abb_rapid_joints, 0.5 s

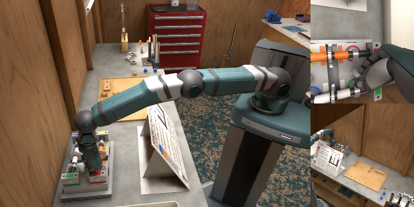R joints 41 78 34 62 -126, 576 -500 133, 1 -66 -75, 12 75 -65, 7, tips 16 30 124, 16 62 126, 7 43 74. Torso joints 759. Base. Camera 927 47 846, -68 -45 -58, -56 83 2
MoveAbsJ [41.2,77.5,33.7,62.3,-126.3], vmax, fine, tool0;
g_MoveTo 7.5;
Set_thumb [15.6,30.1,124.4];
Set_index [15.9,61.7,125.7];
Set_middle [6.5,43.5,74.0];
Set_torso [758.6];
Set_base [0.0,0.0,0.0];

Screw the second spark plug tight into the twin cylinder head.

MoveAbsJ [41.5,78.2,33.0,64.4,-137.7], vmax, fine, tool0;
g_MoveTo 0.0;
Set_thumb [16.2,47.9,119.2];
Set_index [17.6,45.0,120.2];
Set_middle [6.6,43.4,70.9];
Set_base [0.2,0.0,0.0];
